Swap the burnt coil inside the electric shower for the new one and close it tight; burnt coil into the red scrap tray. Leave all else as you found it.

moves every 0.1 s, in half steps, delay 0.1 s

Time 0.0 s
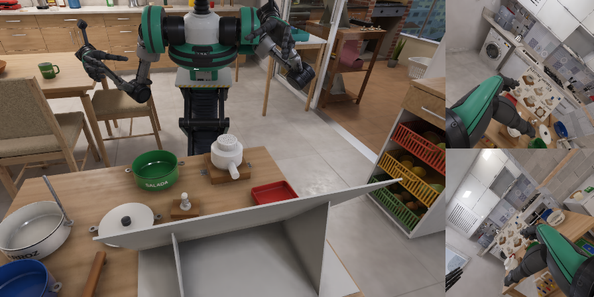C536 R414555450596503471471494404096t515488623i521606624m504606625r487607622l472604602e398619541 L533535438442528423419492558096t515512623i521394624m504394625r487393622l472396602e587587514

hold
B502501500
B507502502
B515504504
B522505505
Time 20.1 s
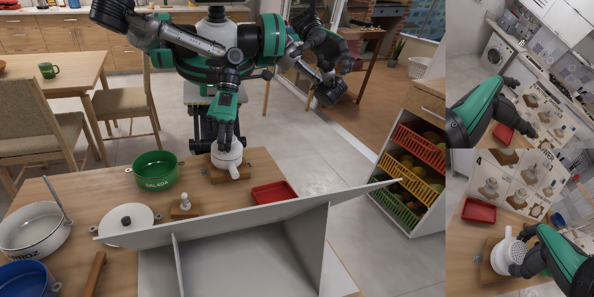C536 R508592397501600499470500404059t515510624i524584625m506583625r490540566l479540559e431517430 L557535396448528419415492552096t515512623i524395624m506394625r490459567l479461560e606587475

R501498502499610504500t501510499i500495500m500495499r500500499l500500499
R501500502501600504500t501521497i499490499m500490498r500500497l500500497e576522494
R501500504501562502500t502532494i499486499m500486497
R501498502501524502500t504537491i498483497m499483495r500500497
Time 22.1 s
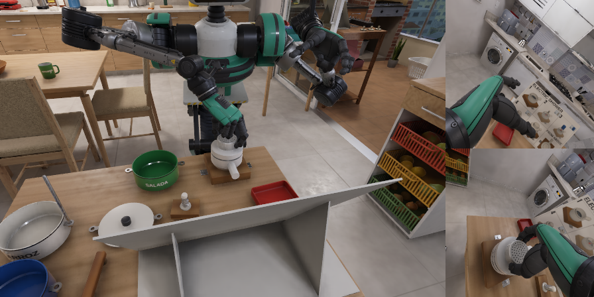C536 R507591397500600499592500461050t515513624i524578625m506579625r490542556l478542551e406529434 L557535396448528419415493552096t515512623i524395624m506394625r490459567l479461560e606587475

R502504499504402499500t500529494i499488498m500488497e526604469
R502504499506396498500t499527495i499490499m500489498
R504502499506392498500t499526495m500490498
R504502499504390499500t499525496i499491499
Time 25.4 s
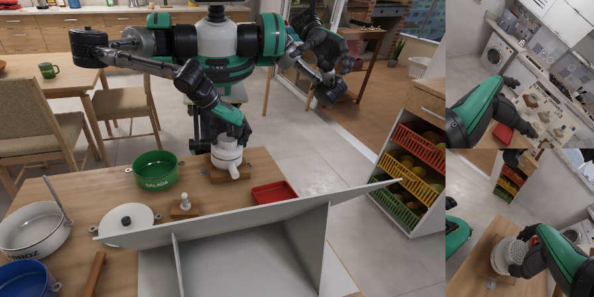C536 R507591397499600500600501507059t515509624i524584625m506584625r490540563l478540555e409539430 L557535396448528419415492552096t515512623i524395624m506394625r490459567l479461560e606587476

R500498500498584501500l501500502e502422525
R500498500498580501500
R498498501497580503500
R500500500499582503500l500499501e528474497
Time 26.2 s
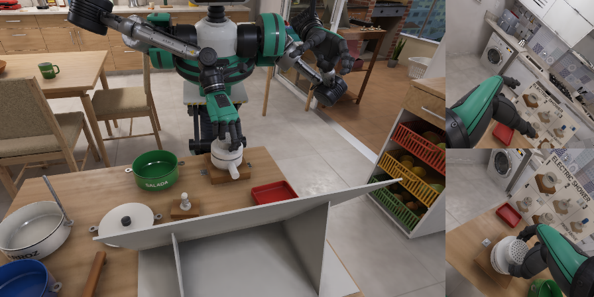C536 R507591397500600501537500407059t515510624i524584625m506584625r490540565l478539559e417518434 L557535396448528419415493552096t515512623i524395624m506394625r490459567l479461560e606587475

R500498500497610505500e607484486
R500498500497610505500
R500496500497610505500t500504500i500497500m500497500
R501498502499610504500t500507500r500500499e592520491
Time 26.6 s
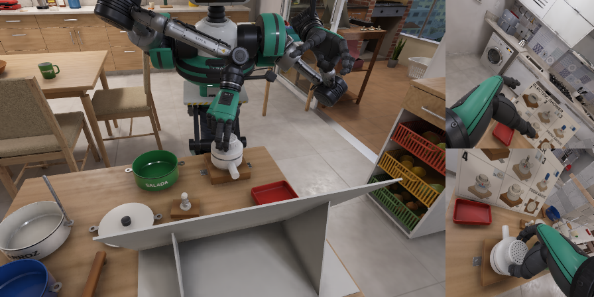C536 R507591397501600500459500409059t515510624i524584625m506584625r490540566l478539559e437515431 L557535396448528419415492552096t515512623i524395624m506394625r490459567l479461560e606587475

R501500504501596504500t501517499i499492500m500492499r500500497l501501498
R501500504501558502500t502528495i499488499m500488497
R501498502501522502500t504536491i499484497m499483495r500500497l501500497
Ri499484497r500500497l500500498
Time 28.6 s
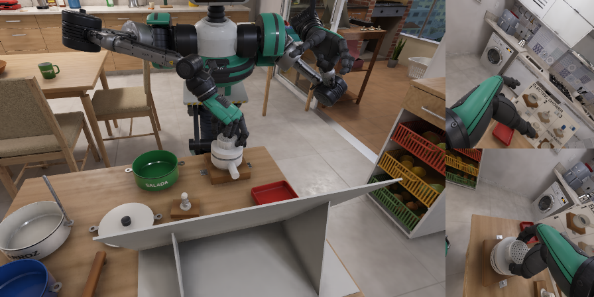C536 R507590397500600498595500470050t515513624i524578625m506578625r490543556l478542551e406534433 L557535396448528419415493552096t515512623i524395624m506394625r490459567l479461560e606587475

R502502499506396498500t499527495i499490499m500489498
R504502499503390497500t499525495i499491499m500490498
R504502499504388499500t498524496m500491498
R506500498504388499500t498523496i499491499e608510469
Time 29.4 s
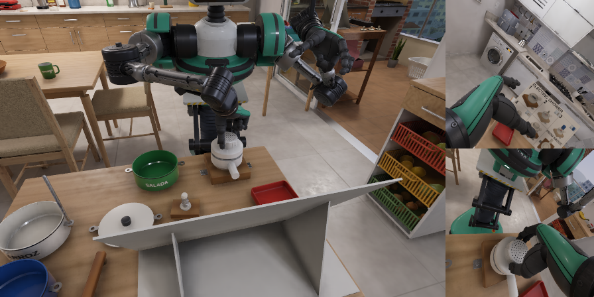C536 R507590397501600499531501595051t516514624i524579626m506580625r490543556l478542551e437549422 L557535396448528419415493552096t515512623i524395624m506394625r490459567l479461560e606587475

R504498501503426501500m499484496
R505498503501468502500m499484496
Rt500529493
hold
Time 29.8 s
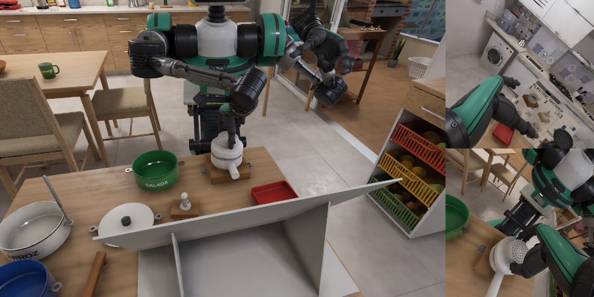C536 R507590397500600500479500598050t514514624i524579625m507580625r490543556l478542551e451544423 L557535396448528419415492552096t515512623i524395624m506394625r490459567l479461560e606587475

Rt500527495i499487498m500486497
R505488503t500526495
R504472501t500525495i499488498m500487497
R502452499t502523496i498489499
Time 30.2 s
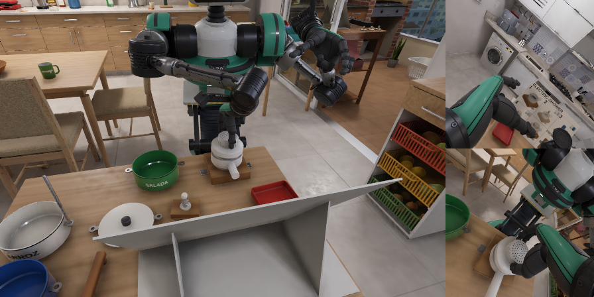C536 R507589397500600500478500598050t512514624i525579625m507580626r490543556l478542551e452543423 L557535396448528419415492552096t515512623i524395624m506394625r490459567l479461560e606587475

R498438501500504500500t504522496i498491498m499488497e510436511
R489434493500520500500t504521497i498491499e492444513
R477438482500540500500e475462506 L498500501t500498501i500502501m500502500
R467452475500556500500t503525495i499488498m500487497e452476501 L480508496502510493500t500497501i500504501r500500499
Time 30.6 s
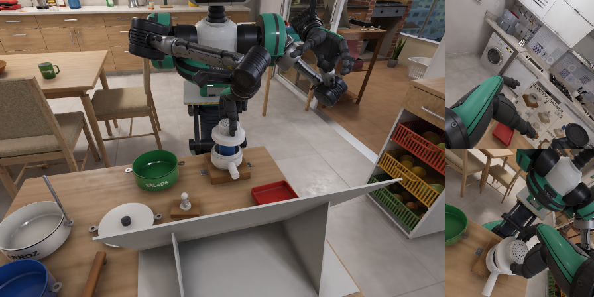C536 R507578396500600499484500599051t512514624i524579625m506580625r490543556l478542551e452532425 L557535396448528419415492552096t515512623i524395624m506394625r490459567l479461560e606587475

R461466471500564500500t503528494i499487498m500486497e439486499 L455518490503520484500t500490503i500508503m500505501r500500498l500500499
R458472469500568500500t503529494e430488504 L432532486505532477500t500498500i500504500m500503500r500500499l501500500
R458474469500570500500m500485497 L418544487508542474500t500495500i500505500m500506500l500500501
R459474471501570502500 L415558490510546472500t500492499i500507499m500510499r500500501l500500501
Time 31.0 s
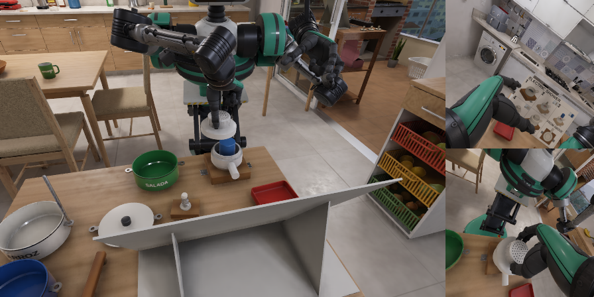C536 R499569390500600500528500596050t513514624i524579625m507580625r490543556l478542551e440528425 L548539394441535428422499563091t515505625i524402626m506398626r490460565l479461559e605587475

R461472471501570502500t504528494e426500511 L417566496508548474500t500494500i500505500m500511500
R461472471503570501500e426512511 L425576503509548476500t500492500i500508500m500512500
R458474469504570501500t504527495m499486497e431510514 L431582508512546479500t500494500m500505500
R458474469507570502500e437506519 L441590513513544483500i500504500m500505500
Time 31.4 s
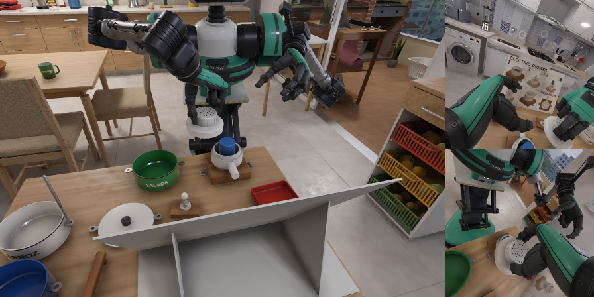C536 R491563384500600501573499569050t513514624i524579625m507580626r490543556l478542551e425528427 L530554393429553453449507586075t515499624i524409626m506410625r490460566l479461560e604589474

R460472469509570501500t503526495i498489499m499487497e444496522 L453594517513544487500t500495500i500504500m500504500
R460474469509570501500t502525495m500488497e449488525 L468586519510538492500t500495500i500504500
R460474469511570501500e454486526 L482570516509528495500i500504500
R458472469513570500500e456488527 L493544511506516498500t500491500i500503500m500505500r500500499l500500499
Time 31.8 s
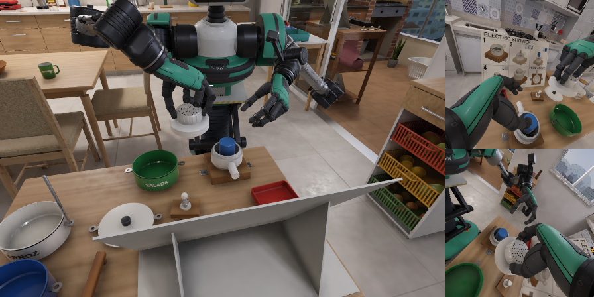C536 R482558377502600508597496523050t514514624i524579626m506580626r490543556l478542551e413528431 L520573397425563481478503597062t515492624i524415626m506416625r490460566l479461560e604592478

R458472469515568499500e462486527 Lt500499500i500500499m501501500r499500500
R458476469514568498500e463486529 Li500501500
R458474469513568494500e463486529
R457474470514568491500 Lm500499500
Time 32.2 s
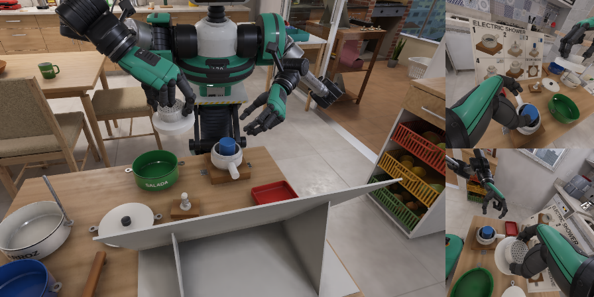C536 R474552370510598516596495472050t514514624i524579626m506580626r490543556l478542551e405525437 L519579399424564488485500599055t515488624i524417625m506418625r490460566l478461559e605593481

R457474470515568489500
R457474470514568485500 Ll501500500
R457476472511566482500e462494538 Li500499500
R456476474510566478500e461492542
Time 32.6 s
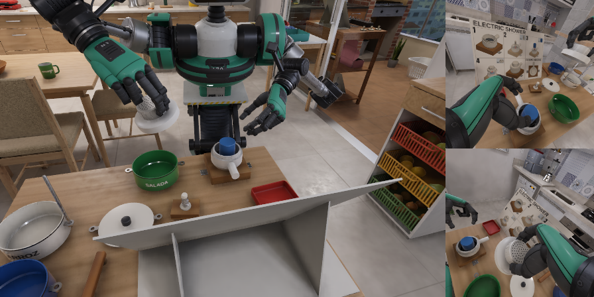C536 R465546364528594518570493429050t514514624i524579626m506580626r490543556l478542551e397523443 L519579399424564488485500599057t515489624i523418626m507417625r490460566l479461559e605593481

R457476476509566476500e464492543
R458478476507566475500
R458478476506564473500
R459478478505564469500e469510535
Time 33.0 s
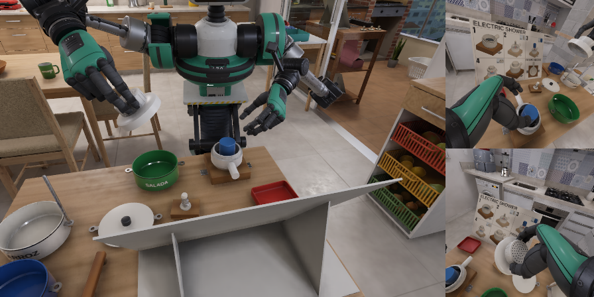C536 R457541358550586505527490404050t514514624i524579626m506580626r490543556l478542551e389522452 L519579399424564488485500599057t515489624i524417626m507417625r490460566l479461559e605593481

R461478477503564470500e472516530
R463478476503564470500e478514524
R463476478503564470500e485510518
R469480481501556472500e491506511
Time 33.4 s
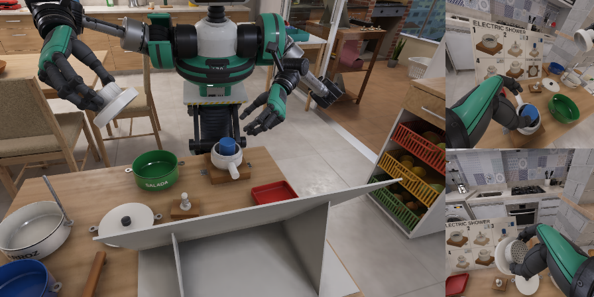C536 R449536352566572480480492402050t514514624i524579626m506580626r490543556l478542551e383525458 L519579399424564488485500599057t515489624i524417626m507417625r490460566l479461559e605593481

R476484485501544479500e495506504
R484492490502528487500e497506499
hold
hold
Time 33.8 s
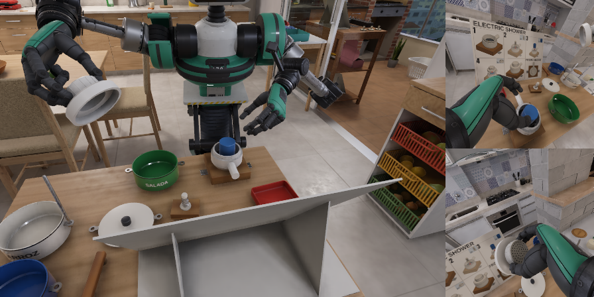C536 R444532348568561460449500414050t514514624i524579626m506580626r490543556l478542551e381526459 L519579399424564488485500599057t515489624i524417626m507417625r490460566l479461559e605593481

hold
L490514501i500501500
L477532501t500499500m500501500
L466548500t500495500i500502500m500502500r500500499
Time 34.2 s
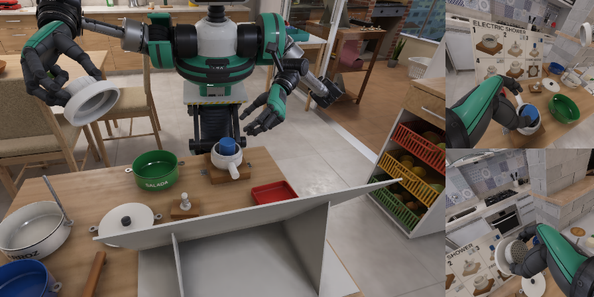C536 R443532348568561459449500414050t514514624i524579626m506580626r490543556l478542551e381526459 L518580399424564488485500599057t515489624i524417626m507417625r490460566l479461559e604593481

R500498500 L463554502t500499500i500501500m500501500r501500500
L465548501
L471540501
L481530500
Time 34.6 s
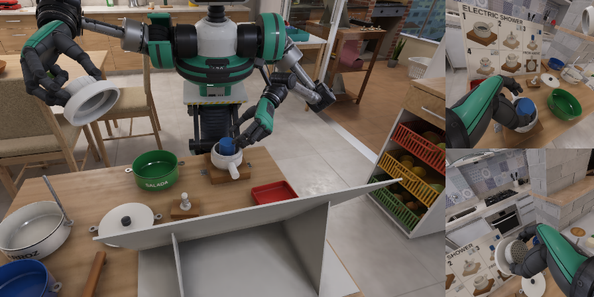C536 R443532348568561459449500414050t514514624i524579626m506580626r490543556l478542551e382526459 L511590398424564488485500599054t515487624i523418626m507418625r490460566l479461559e600599482

L487520498
L494510500
hold
hold
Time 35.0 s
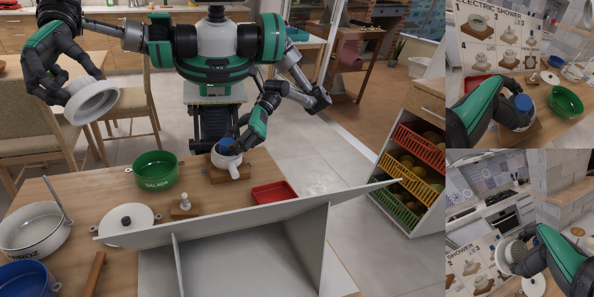C536 R443532348568561459449500414050t514514624i524579626m506580626r490543556l478542551e382526459 L508595398424564488485500599054t515488624i523418626m507418625r491460566l479461559e598601482

Lt500498500i500503500m500503500
Lt500495500i500505500m500505500
Lm500505500
Lt500496500i500505500m500505500
Lt500496500i500506500m500505500
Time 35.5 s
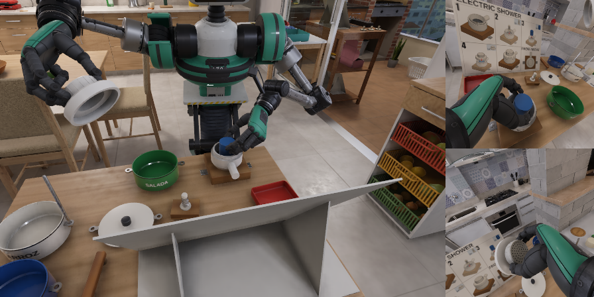C536 R443532348568561459449500414050t514514624i524579626m506580626r490543556l478542551e382526459 L508595398424564488485500599047t515484624i523422626m506423625r491460566l479461559e598601482

Lt500496500
L500500500t500497499i500502499m500501499
Lt501490499i500504499m500504499r499500498l500500499
Lt501484497i499507498m499507498r499500497l500500497
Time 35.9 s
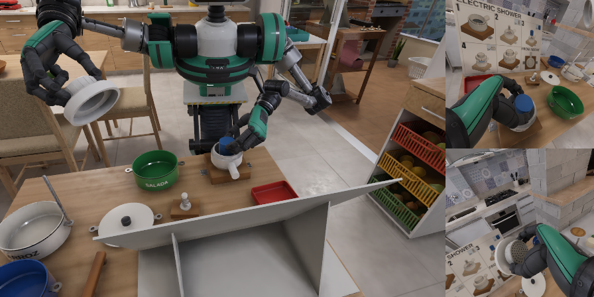C536 R443532348568561459449500414050t514514624i524579626m506580626r490543556l478542551e382526459 L508595398424564488484500599043t515483624i524425626m507425626r491460566l479461559e598601482

Lt501483497i499508499m499508498
Lt501482497i499510499m500509498r500500497l501500497
Lt501483497r500500497
Li499510498l501499498
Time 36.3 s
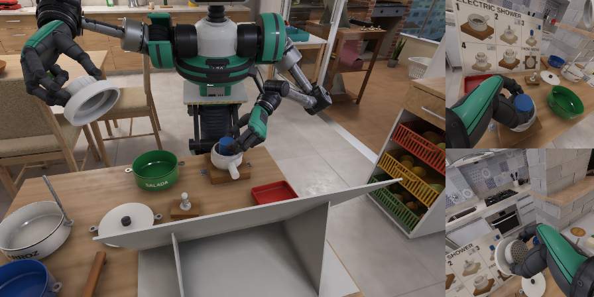C536 R443532348568561459449500414050t514514624i524579626m506580626r490543556l478542551e382526459 L508595398424564488485500599041t515481624i524425626m506426625r490460563l479461556e598601482

Lr500500497l500500498
hold
L500496500r500499497l500500498
L500484500
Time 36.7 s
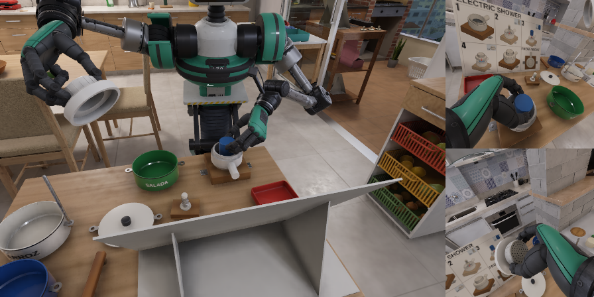C536 R443532348568561459449500414050t514514624i524579626m506580626r490543556l478542551e382526459 L508595398424564488485500599040t515481624i524426625m507426625r490460559l479460554e598601482

L500468500
L500450500r500499498l500499499
L500440500
L503436503500502500500
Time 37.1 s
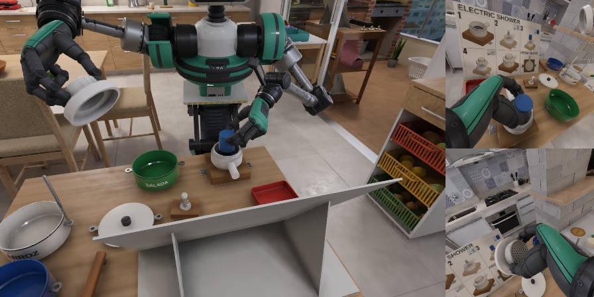C536 R443532348568561459449500414050t514514624i524579626m506580626r490543556l478542551e382526459 L508587398424564488485500599040t515481624i524426625m507426625r490459557l478460552e597600479

L513438506500504500500r500498499l500499499e512472473
L537454524500512500500e537468509
L562478541500518500500
L576504551500524500500
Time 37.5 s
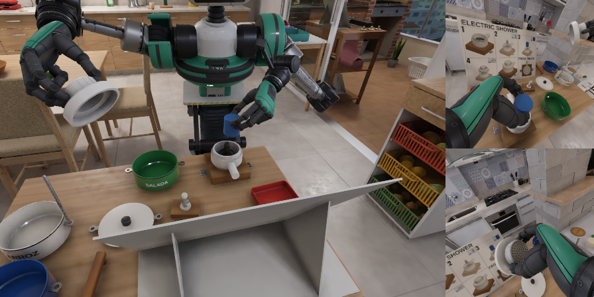C536 R443532347568561460449500414050t514514624i524579626m506580626r490543556l478542551e382526459 L513577402424564492490500600040t515481624i524426625m507426625r490457556l478458551e600595476

L576528551500528500500
L562554541500528500500
L548576531501526502500
L535584522503522501500
